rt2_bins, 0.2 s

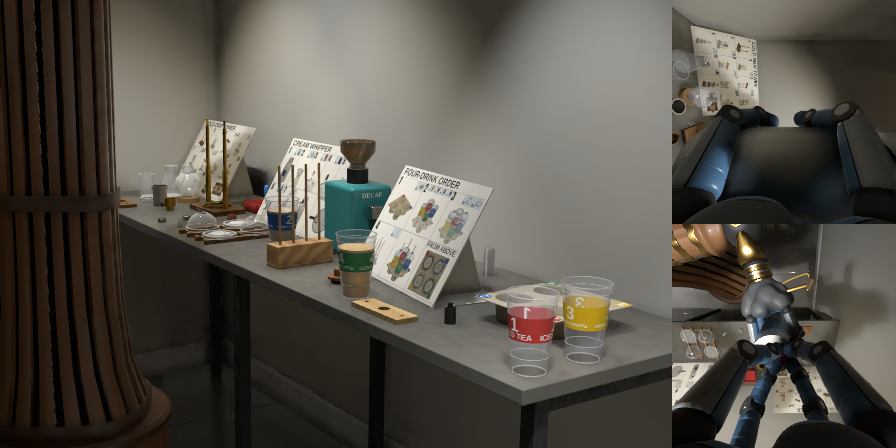R 540 62 577, 0 2 -100, 97 -26 0, 6, tips 0 -13 179, 13 0 179, 0 13 179, -13 0 179. L 571 0 424, 71 -71 1, 50 50 71, 39, tips 0 33 175, 25 2 173, -3 -26 173, -25 -2 172. Base. Camera -2729 -662 604, 98 -4 -19, -4 -100 1

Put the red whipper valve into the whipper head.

0 128 128 125 128 128 128 255 128 128 128 128 128 128 128 128 128 128 128 128 128 128 128 128 128 128 223 128 128 128 128 128 128 128 128 128 128 128 128 128 128 128
